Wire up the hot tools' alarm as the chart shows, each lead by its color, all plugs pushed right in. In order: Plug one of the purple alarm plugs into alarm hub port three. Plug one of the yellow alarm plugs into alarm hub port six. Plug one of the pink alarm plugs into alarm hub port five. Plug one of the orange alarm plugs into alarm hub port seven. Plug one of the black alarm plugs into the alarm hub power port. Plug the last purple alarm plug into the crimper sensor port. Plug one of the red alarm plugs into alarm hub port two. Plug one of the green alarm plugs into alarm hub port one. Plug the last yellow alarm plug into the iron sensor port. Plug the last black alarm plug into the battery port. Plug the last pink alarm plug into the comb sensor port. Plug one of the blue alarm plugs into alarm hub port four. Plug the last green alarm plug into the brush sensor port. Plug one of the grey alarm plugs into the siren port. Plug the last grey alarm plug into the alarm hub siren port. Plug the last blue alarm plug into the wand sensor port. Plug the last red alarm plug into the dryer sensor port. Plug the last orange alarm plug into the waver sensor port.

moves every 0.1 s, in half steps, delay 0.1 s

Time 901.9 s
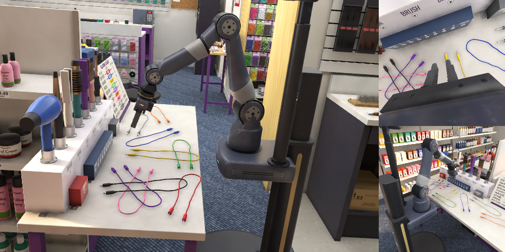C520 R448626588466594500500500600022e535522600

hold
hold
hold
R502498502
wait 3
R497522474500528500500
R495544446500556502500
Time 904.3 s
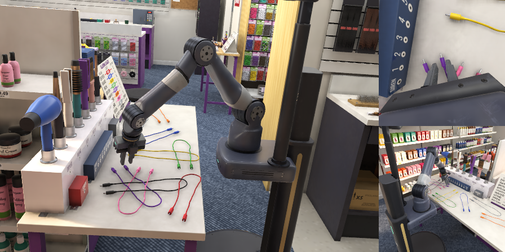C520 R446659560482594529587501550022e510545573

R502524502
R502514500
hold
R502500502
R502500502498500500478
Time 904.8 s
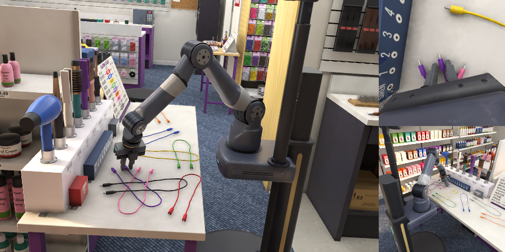C520 R446662560482594529587501550022e508547572

hold
hold
hold
hold
hold
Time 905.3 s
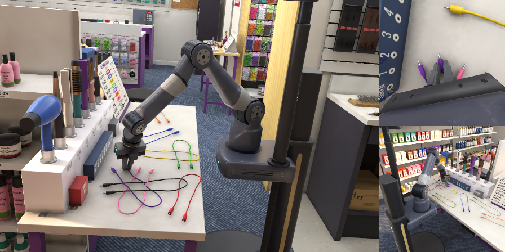C520 R446662560483594528587501550011e508547572

hold
R500460504500496500500
R498424506500488500500
R496426514500464500500
R494452522500440500500
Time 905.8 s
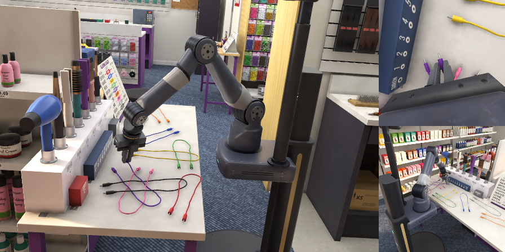C520 R445650561477594524575501566011e514540576

R493472526500428502500
R492486524500426502500
R492494524500426500500
R488498522500428500500
R472514521500438502500
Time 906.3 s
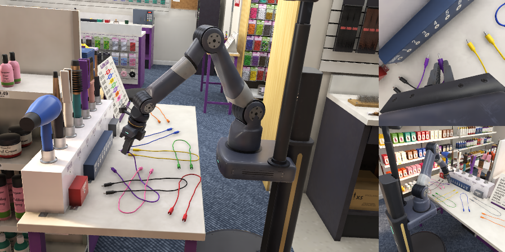C520 R442647567466594507523502597011e518533586

R456528515500452502500
R448536509500472500500
R452534503
R472522501
hold
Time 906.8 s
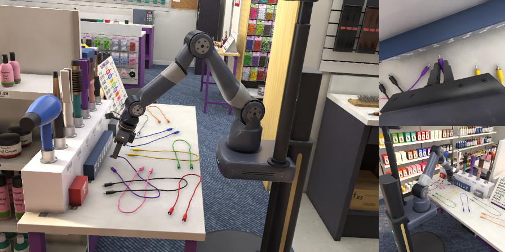C520 R431655569465594499500501600011e509540587

hold
hold
hold
hold
R492498500500498500500
R482500500
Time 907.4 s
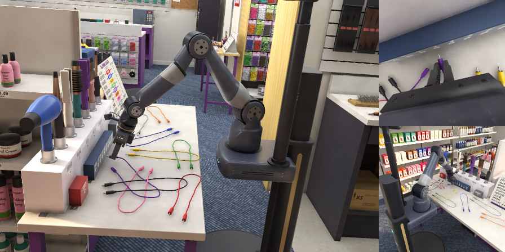C520 R431655569465594499500501600011e508541587

R480500502
R482498502
hold
R496498500
hold
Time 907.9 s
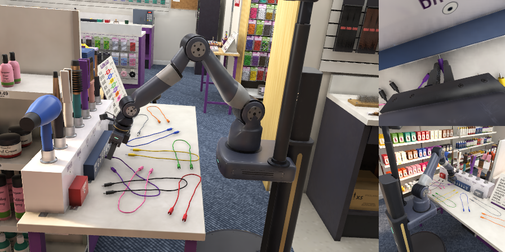C520 R427655569466594499500501600011e506543588

R498498502500500502500
hold
hold
hold
R492496500
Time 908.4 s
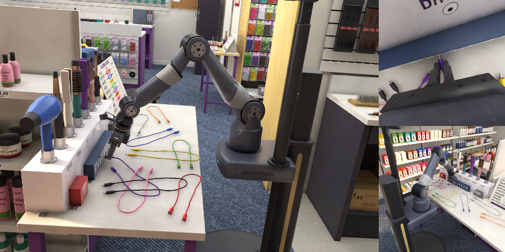C520 R426655569465594499499501600011e506543587

R482496500
R476498500
R478498502
R478498502
hold
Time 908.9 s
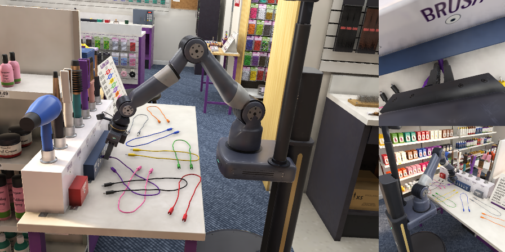C520 R424655569467594499500501600011e504544587

hold
R492498502
R498498502500500504511
hold
hold
hold
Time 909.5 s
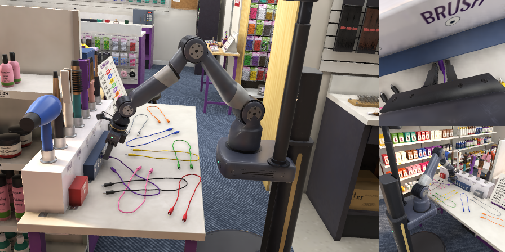C520 R423655569465594499500501600022e505544588

hold
hold
hold
R504498500
hold
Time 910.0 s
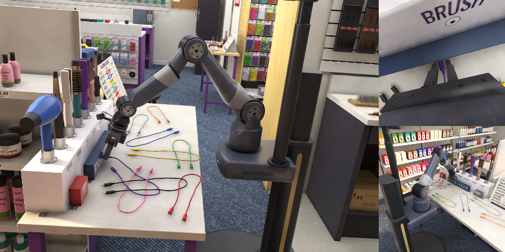C520 R423655569465594499500501600022e505544587

R504496500
hold
hold
R502500502
R506496502
R524472502
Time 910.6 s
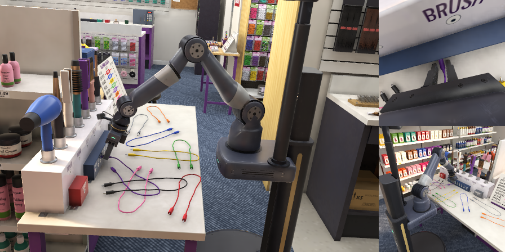C520 R424655569465594499500501600022e505543587

R546450503
R568444519
R581458538500498500500
R573486565500496500500
R558514579500494500500
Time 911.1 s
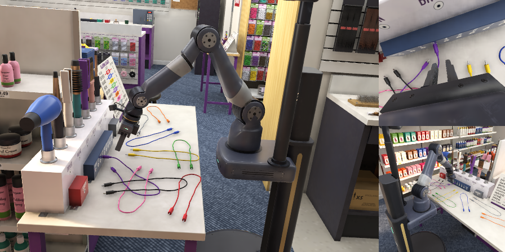C520 R439644574464593498498501600022e520530593

R548524581
R541520571500496500500
R527512543
hold
R502500502
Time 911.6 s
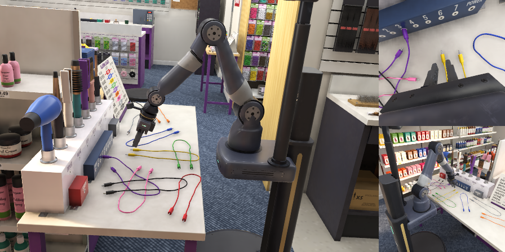C520 R449649591464593497495501600022e522528600

hold
R500502502500502500500
R490524500500506500500
R482546498500510498500
R486552500500508498500
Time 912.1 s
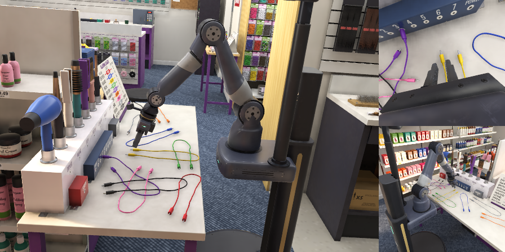C520 R448653591465594498498501600022e517532599

R494542502
R500528502
R500516500
hold
R502500502
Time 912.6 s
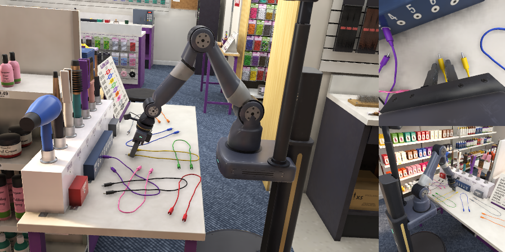C520 R446662591465594499501501600022e512536598

hold
R502500502500500500478
hold
hold
hold
hold
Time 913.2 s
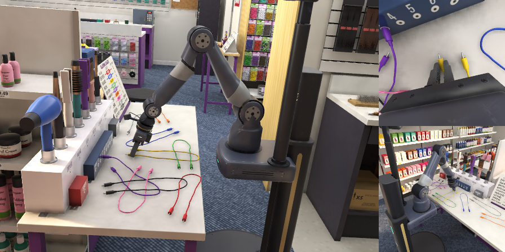C520 R446662591465594499500501600011e512536598

hold
hold
R500456502
R494420508
R472432523
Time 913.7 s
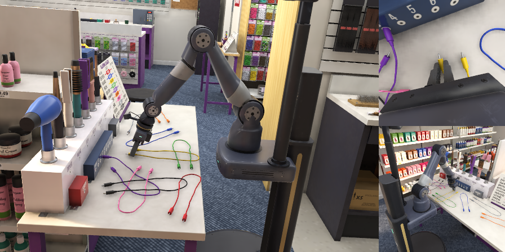C520 R446656591465594499500501600011e517531599

R451472533
R444512525
R448532509
R458528501
R468512501
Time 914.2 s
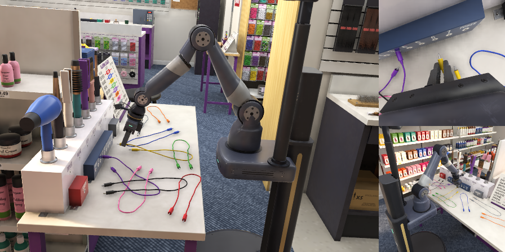C520 R433654596466594499500501600011e510537601

R476500502
R480498502
R482498500
R486498500
hold
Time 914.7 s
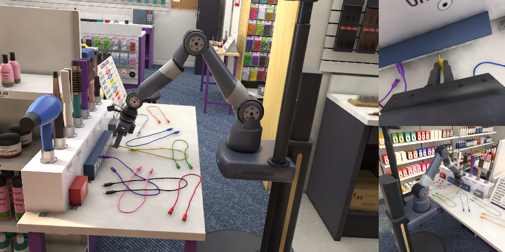C520 R427655596465594499500501600011e506540601

hold
R500498502500500502500
hold
hold
hold
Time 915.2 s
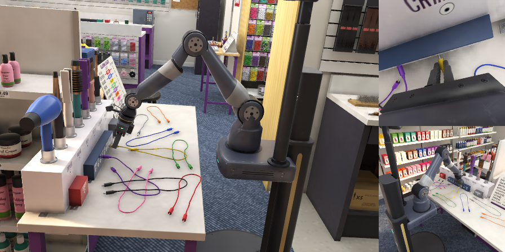C520 R426655596465594499500501600011e506540601

R500498500
R492498500
R484498500
R478498500
R478498500
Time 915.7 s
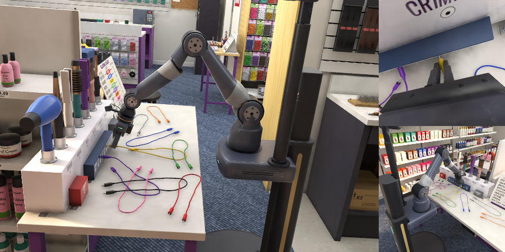C520 R425655596466594499500501600011e505541601

R480498500
hold
R496498500
R502498500500500504511
hold
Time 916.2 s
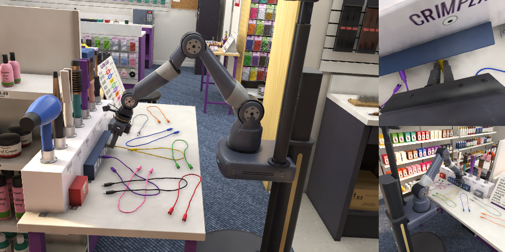C520 R423655596466594499500501600011e505542601

hold
hold
hold
hold
R528470501
R556442499500504500500
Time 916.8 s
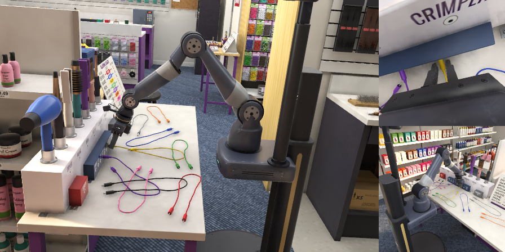C520 R424655596465594499500501600022e507539601

R572438483500524500500
R569458463500546498500
R555482449500562498500
R539500447502570500500
R531510443502574500500
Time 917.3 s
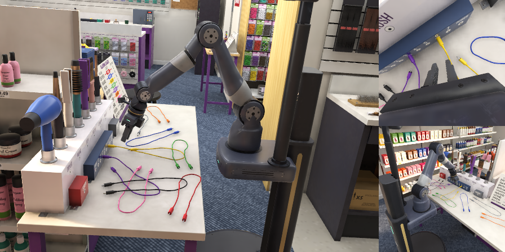C520 R441644586468594514542500591022e519531593

R531510437500580500500
R533508435498582500500
R537508433498582500500
R537510433500582500500
R537510433500582500500
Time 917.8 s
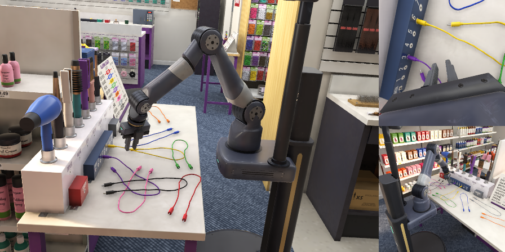C520 R450647568487594531593500536022e515537579

R537510431498582500500
R537510431498582502500
R525506451500558500500
R512502482500524500500
hold
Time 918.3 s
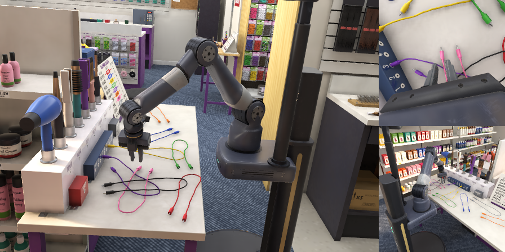C520 R457649553506594533598500480022e512544570

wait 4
R500498502
hold
hold
R504522522500506500500
R507546540500512500500
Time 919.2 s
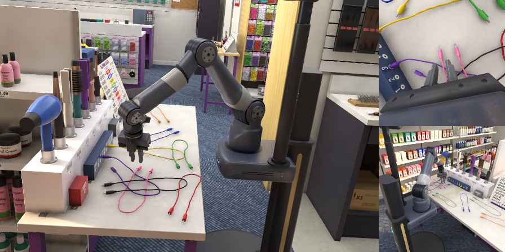C520 R457650554506594533598501480022e511545571

R505554536500512500500
R502544518
R504530508
R504516504
R502506502
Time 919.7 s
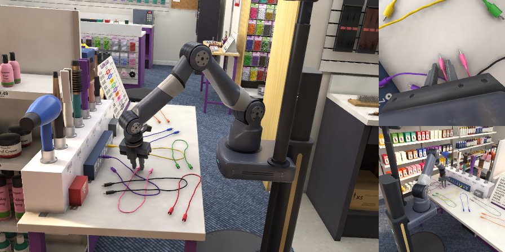C520 R458662560508594532596501474022e507549571

hold
R500500502500500500478
hold
hold
hold
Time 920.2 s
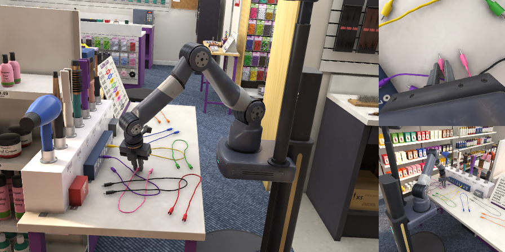C520 R458662560508594533596501474011e507549571

hold
hold
hold
R498456506500494500500
R494418514500482500500
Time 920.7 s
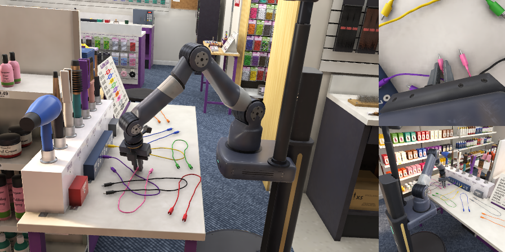C520 R458659560508594533597501475011e508547572

R487424528500456500500
R479460542504432500500
R475482547504420500500
R475492547504418500500
R475494547504418502500
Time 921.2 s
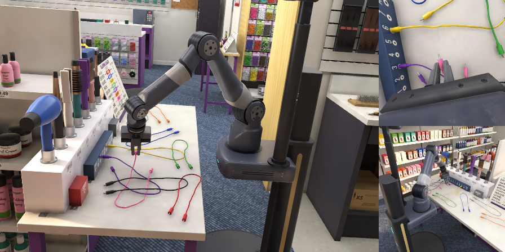C520 R452648569489593534596501528011e516537579

R477496542502418502500
R477496542502416502500
R477496542500418502500
R479496538500422504500
R479498536500424504500
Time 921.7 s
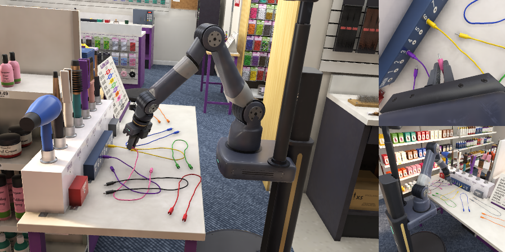C520 R445647580466592518549501587011e520531590

R467510531500432502500
R451524527500442502500
R442536519500462502500
R446538507500484502500
R464526501
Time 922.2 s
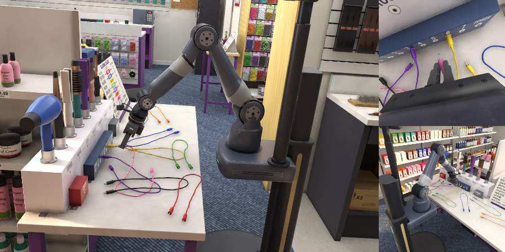C520 R432654587459591499500502600011e511537597

R488510500
hold
hold
hold
hold
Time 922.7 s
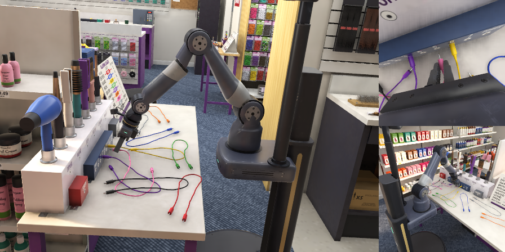C520 R430656587459591499500502600011e509538597

hold
R502498500
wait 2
R492498500
R484498500502500498500
R482498502
R484498502
hold
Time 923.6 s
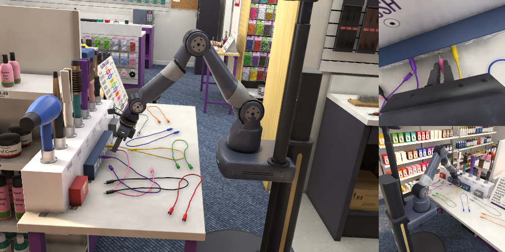C520 R427655587460591500500501600011e507540596

hold
R500500500
hold
R498500500
R492500500
R484500500
R478500500
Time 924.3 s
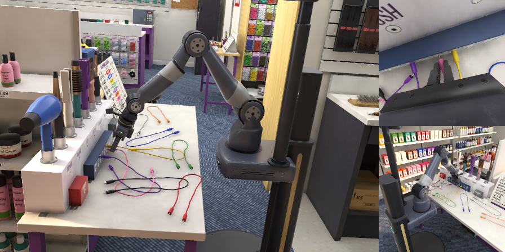C520 R425655587460592500500500600011e506541596

R478500500
R478500500
R480500500
hold
hold
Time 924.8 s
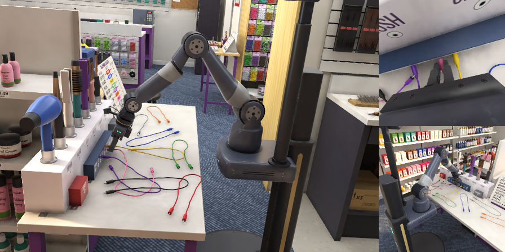C520 R424655587461592500500500600011e506541596

R478500500
R474500501
hold
hold
hold
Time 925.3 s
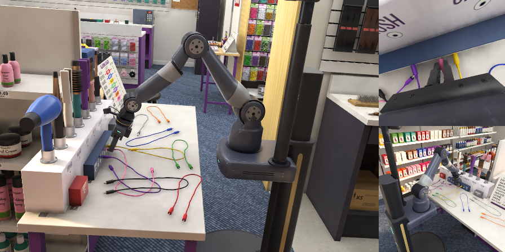C520 R424655587462592500500500600011e505542596

R486500500
R496500500498500506511
R498500500
R504502502
hold
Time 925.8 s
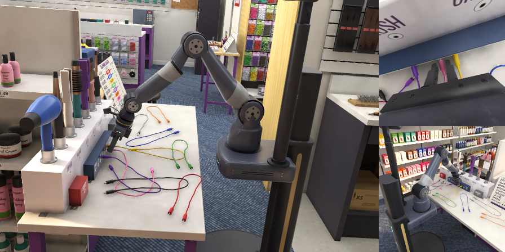C520 R424656587460592499500501600022e506541596

hold
hold
R504498502500500494500
R506496502500500488500
hold
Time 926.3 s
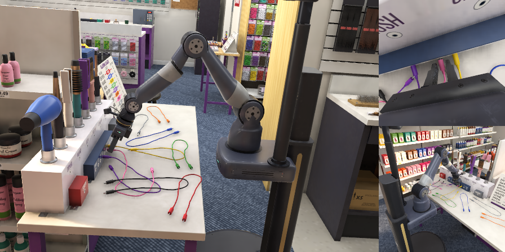C520 R424655587463593499500501600022e506541597

hold
hold
R502498500500500500478
hold
hold
